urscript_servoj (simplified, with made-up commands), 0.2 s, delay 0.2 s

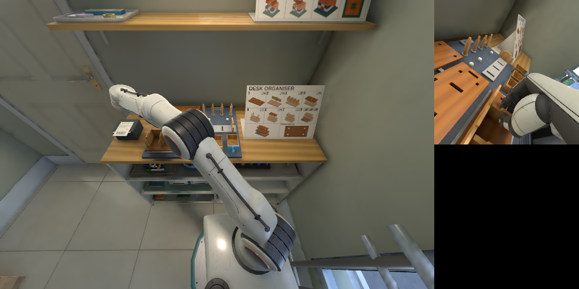R joints -42 45 60 -74 130 89, 583 312 80, 0 -4 -100, -7 -100 4, 2, tips 21 54 176, 33 77 178, 9 76 177, -15 61 79, -31 60 72. Torso joints 394. Base. Camera 17 148 656, 64 -8 -77, -12 -99 0
servoj([-0.7271, 0.7851, 1.0512, -1.2916, 2.2663, 1.5536])
rq_move(252)
set_thumb([0.021, 0.054, 0.176])
set_index([0.033, 0.077, 0.178])
set_middle([0.009, 0.076, 0.177])
set_ring([-0.015, 0.061, 0.079])
set_little([-0.031, 0.060, 0.072])
set_torso([0.394])
set_base([0.000, 0.000, 0.0000])

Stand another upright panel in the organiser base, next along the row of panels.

servoj([-0.7279, 0.7962, 1.0620, -1.2733, 2.2420, 1.5776])
rq_move(255)
set_thumb([0.024, 0.080, 0.165])
set_index([0.030, 0.065, 0.173])
set_middle([0.008, 0.061, 0.170])
set_ring([-0.015, 0.062, 0.079])
set_torso([0.393])
set_base([0.000, 0.000, -0.0002])
